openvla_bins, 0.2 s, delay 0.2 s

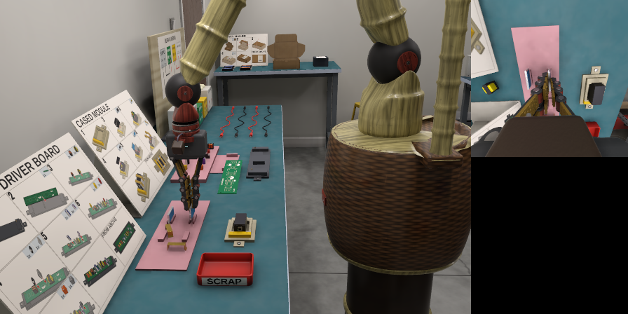R -111 109 1107, 4 95 32, 100 0 -10, 4. Camera 1339, -4 -94 -33

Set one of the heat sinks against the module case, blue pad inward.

144 123 116 128 128 127 0
